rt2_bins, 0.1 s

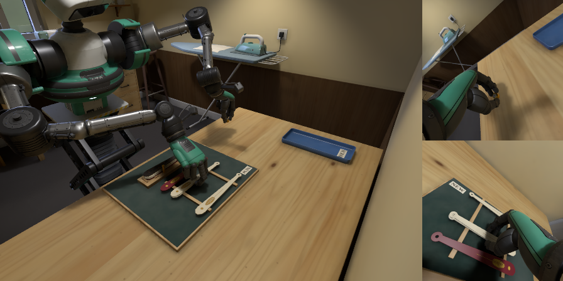R 589 6 31, 0 0 -100, 100 -5 0, 18, tips 15 29 125, 24 61 126, 6 62 126, -10 41 62, -21 40 56. L 491 305 87, 0 2 -100, 14 -99 -2, 11, tips 16 -33 124, 24 -58 125, 6 -58 125, -10 -41 61, -21 -40 56. Base. Camera 981 -398 508, -54 66 -52, 78 63 -1

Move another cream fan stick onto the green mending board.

0 128 128 128 128 128 128 198 128 126 128 128 128 128 128 129 128 128 128 128 128 128 128 128 128 128 128 128 128 255 128 128 128 128 128 128 128 128 128 128 128 128 128 128 128 128 128 128
